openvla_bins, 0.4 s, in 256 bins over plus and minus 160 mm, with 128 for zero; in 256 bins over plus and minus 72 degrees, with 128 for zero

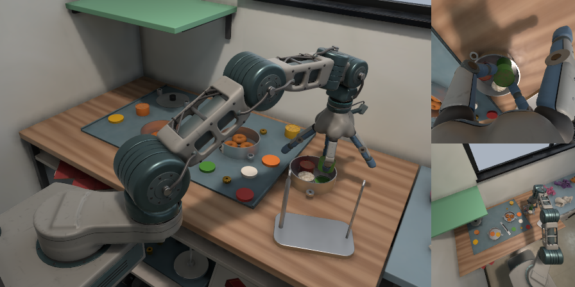R 309 44 1011, -2 84 55, -26 53 -81, 40, tips 0 -29 158, 116 0 145, 0 30 158, -116 0 145. Base. Camera 667, 2 -84 -55

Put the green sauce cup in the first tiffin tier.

128 137 133 128 128 128 39 128 128 128 128 128 128 128 128 128 128 128 128 128 128 128
